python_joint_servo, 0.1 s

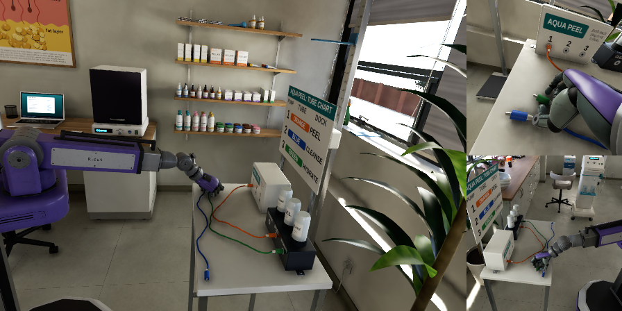R joints 5 80 48 -6 -37 44, 715 -42 879, 25 31 -92, 79 -62 0, 10, tips 18 27 104, 18 69 105, 6 36 87, -8 32 78, -19 32 71. Torso joints 648. Base. Camera 172 -1052 1523, 50 79 -37, 86 -50 9
arm.servo_j([0.092, 1.398, 0.048, -0.097, -0.647, 0.770])
arm.gripper.move(0.010)
arm.move_thumb(0.018, 0.027, 0.104)
arm.move_index(0.018, 0.069, 0.105)
arm.move_middle(0.006, 0.036, 0.087)
arm.move_ring(-0.008, 0.032, 0.078)
arm.move_little(-0.019, 0.032, 0.071)
torso.move(0.648)
base.move(0.000, 0.000, 0.000)

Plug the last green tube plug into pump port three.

arm.servo_j([0.093, 1.389, 0.049, -0.098, -0.639, 0.771])
arm.move_thumb(0.018, 0.026, 0.104)
arm.move_ring(-0.008, 0.032, 0.077)
arm.move_little(-0.018, 0.033, 0.071)
